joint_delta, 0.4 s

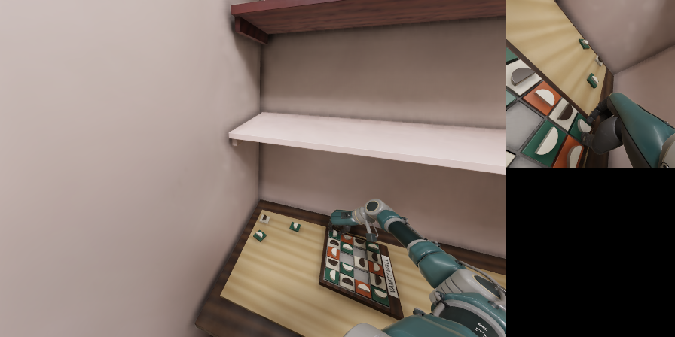R joints -34 63 37 63 105 -59 -86, 325 -678 60, 11 -21 -97, 89 46 0, 9, tips 15 29 124, 16 62 126, 7 45 63, -10 43 55, -22 42 51. Torso joints 765. Base. Camera 124 -62 692, 70 -52 -49, -60 -80 0

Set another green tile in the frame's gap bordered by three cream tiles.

R545543434525496502598507t500496500i499507500m500500507r500497508l501498507 B500500500
